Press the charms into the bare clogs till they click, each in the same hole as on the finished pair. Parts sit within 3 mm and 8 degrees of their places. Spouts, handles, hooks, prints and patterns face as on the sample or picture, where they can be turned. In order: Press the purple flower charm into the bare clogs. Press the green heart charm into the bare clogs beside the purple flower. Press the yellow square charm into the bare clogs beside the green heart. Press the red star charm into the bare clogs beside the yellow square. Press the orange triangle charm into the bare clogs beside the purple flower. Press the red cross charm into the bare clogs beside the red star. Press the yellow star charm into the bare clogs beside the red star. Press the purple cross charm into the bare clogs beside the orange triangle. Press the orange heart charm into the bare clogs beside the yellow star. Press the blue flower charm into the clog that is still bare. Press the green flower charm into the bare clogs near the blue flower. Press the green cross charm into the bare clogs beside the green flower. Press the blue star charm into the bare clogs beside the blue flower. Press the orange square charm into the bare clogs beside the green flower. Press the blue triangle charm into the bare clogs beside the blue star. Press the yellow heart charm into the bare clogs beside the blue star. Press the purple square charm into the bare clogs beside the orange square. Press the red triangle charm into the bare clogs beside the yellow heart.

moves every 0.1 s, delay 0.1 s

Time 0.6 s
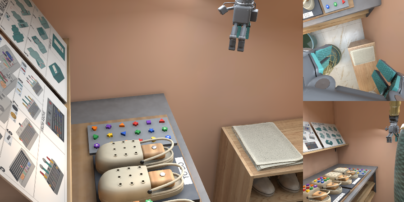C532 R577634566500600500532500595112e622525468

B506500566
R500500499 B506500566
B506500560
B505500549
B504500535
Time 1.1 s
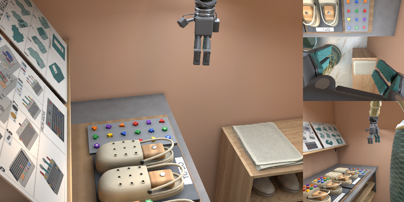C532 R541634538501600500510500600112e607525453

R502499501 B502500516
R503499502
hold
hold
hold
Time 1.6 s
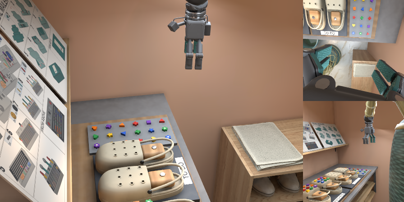C532 R535634533500600500505500600112e604525449

hold
hold
R494506490500500500460
R486513479500500500460
R480519469500500500460e494505493
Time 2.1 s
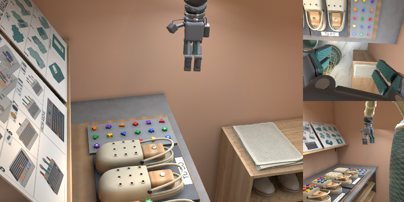C532 R533636530500600500505500600110e604525449

R477522465500500500460e496503497
R477522466500500500460e493504496
R478520468500500500460e495501503
R483516473500500501460e498500505
R489510482499500501460e497502500
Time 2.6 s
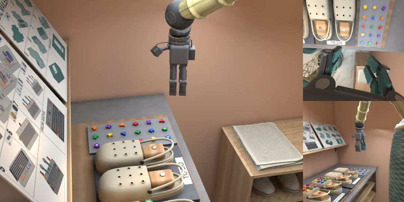C532 R521647513501600500505499600072e600528446

R495504491e497502499
R498501497500500500462e499500500
Re501499501
hold
hold
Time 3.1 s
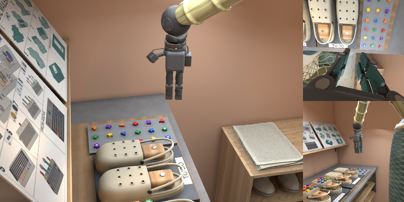C532 R519649510501600500506500600030e599528446

hold
R490505501500497500500
R478511501500494500497
R467519502500493500500e473513514
R459523502500492500500e467518516
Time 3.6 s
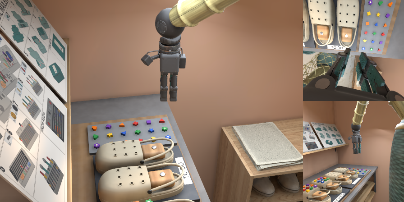C532 R513652510501600500500500600027e595529449

R455525502500491501500e463522518
R453526502500491501500e463524519
R453526502500491501500e464526519
R452526503500490501500e464528519
R452526503500490501500e465530518
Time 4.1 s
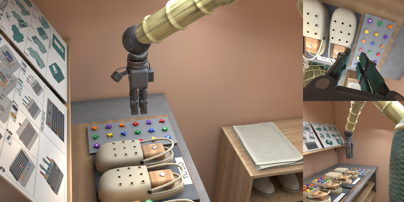C532 R488666512501600500483500599027e576542458

R452527502500491501500e465533518
R454529502500491501500e467534516
R455531502500491501500
R459536502500491501500
R463540502500491501500
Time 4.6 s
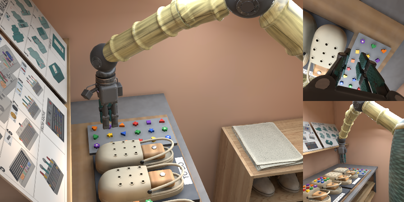C532 R463682513501600500466501594027e557560468

R471538502500491501500
R477534501500491502500
R485525500500493502500
R491518500500494501500e491517502
R496508500e496508499
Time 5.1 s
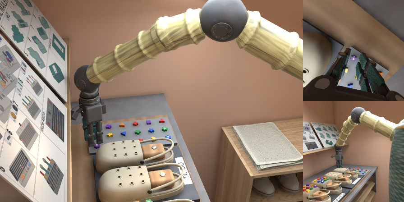C532 R450700514500600499452501588027e545578476

R499502499e499502500
hold
hold
hold
hold
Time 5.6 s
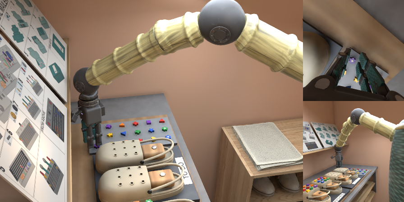C532 R450701514500600499451500587027e544580475

hold
R500499499
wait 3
R500506500
R500513500501501500500
R500513500
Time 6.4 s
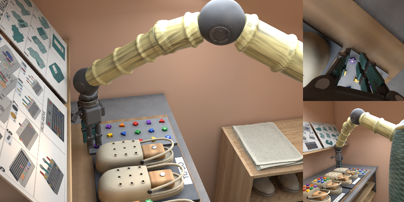C532 R450702514500600500451500587027e544581475

R500508500
R500503500
hold
hold
R500500500500500500488
hold
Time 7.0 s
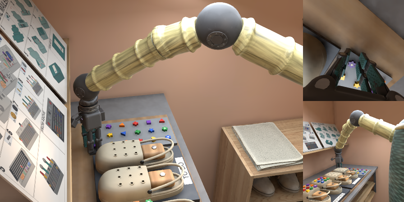C532 R449706514500600500452500588027e543583475

hold
hold
hold
R501499499500500500493
R501495499
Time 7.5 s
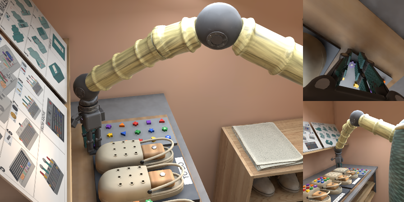C532 R449706514500600500452500588019e543583476

R500487500500500500504
R500479500500501500500
R501474500500502500500
R501467499500504500500
R502457497500505500500
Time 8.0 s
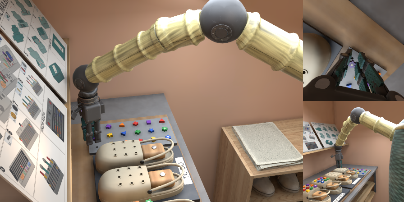C532 R450697514500600500454500589019e545579475

R509455488500506500500e516473484
R520461476500506499500e521468473
R530475465500506499500e523468467
R535489460500506499500e524471465
R538498457500506499500e524475463
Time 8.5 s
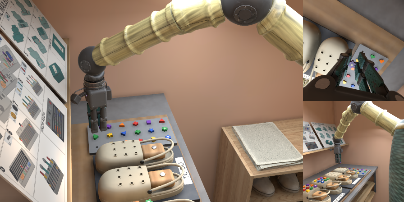C532 R459678503500600500464500593019e555563464

R537500457499505499500e524478464
R537501457499505500500e525478473
R538503457500506499500e527475490
R535506460500506499500e524478497
R530508465499506499500e518483499
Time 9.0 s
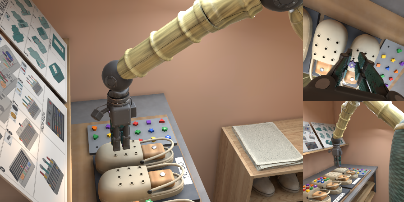C532 R479679480500600501474499597019e569550449

R523508472499505499500e512488499
R516507480499504500500e508493496
R510505488e504498495
Re502499498
R501500499
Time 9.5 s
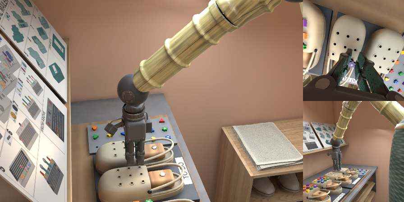C532 R489682468500600500481500598019e575544447

R500500500
hold
R500502499
R499507499
R499511500
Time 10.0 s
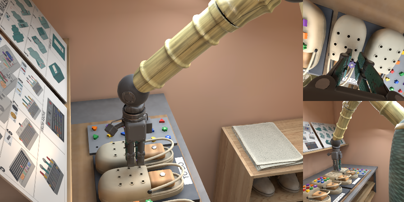C532 R489683468500600500481500598019e575544447

R499511500
R500507500500500500510
R501503500501500500507
hold
R500500499
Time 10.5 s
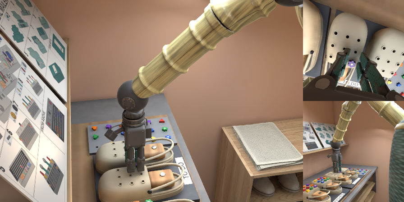C532 R489687468500600500481500598026e573546447

R500497500
R500492500
R500491500500500500474
hold
R500499500
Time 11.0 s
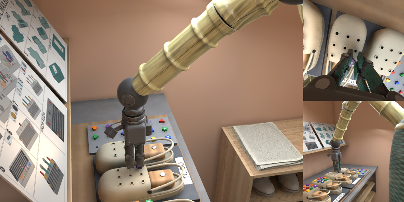C532 R489685468500600500481500598003e574545446

hold
R500501500
R500505499
R500509499
R500511500
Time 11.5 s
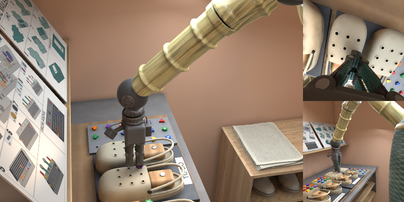C532 R489686468500600500481500598000e574546446

R500511500
R500515500
R500517500
hold
hold
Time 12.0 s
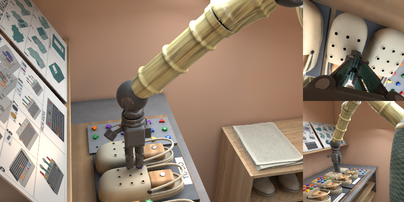C532 R489687468501600501481499598000e572547446

R500505500
R499494502499499501521
R492489511499495501500
R485488522500491501500
R477492533500488500500
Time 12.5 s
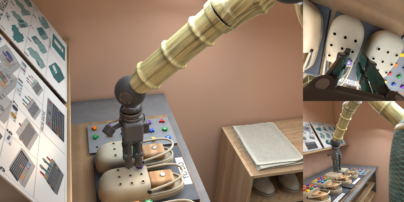C532 R486684471500600500476500597027e573546449

R471494541500486500500
R469496545500485500500e483513538
R470497544500485500500
R469498542500485501500
R469500543500485501500
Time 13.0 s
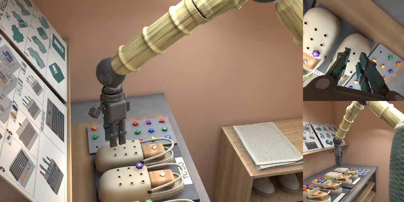C532 R471681493501600500451501587027e565551469

R470503544501485500500
R470506542501485501500
R471515539500486501500
R473523536500486501500
R477532532500485501500
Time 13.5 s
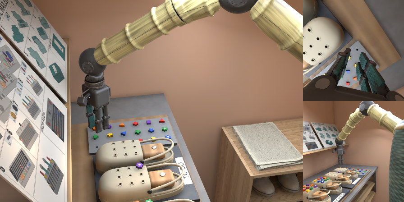C532 R455686516501600500429501570027e556565490

R482535525501485501500
R489530516501488501500e487527512
R493521507500492501500
R497510502500496501500
hold
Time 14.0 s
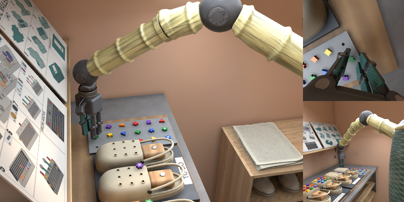C532 R447701527501600500416501553027e548581500

hold
hold
hold
hold
R500507499500499500500
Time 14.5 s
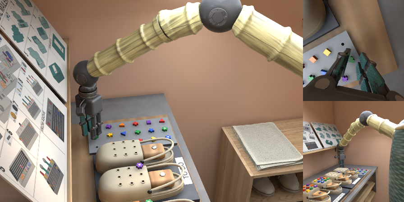C532 R447701527500600500415500553027e548582501

R500512499500498500500
R500513499
R500508499
R501504499
hold
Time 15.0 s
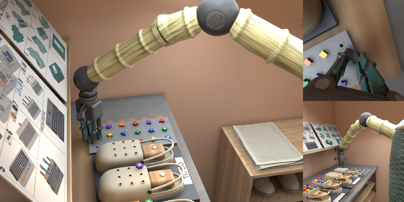C532 R447706526500600500414500552027e546584501

hold
R500499500500500500487
hold
hold
hold
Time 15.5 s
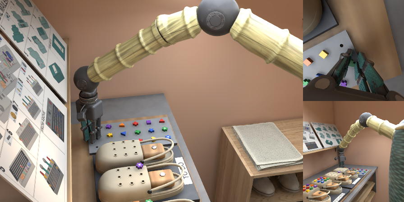C532 R447706526500600500414500552018e546584501

R500498499
R500491500500500500493
R501483499500500500504
R504475495
R507470489501501500500
R511462481
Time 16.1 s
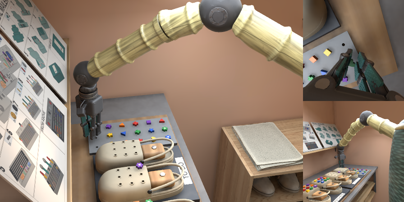C532 R448700526500600500414500552018e548580501

R516458475500502499500
R521461470
R524469464
R526479459500502500500e520467472
R528488456e518472470
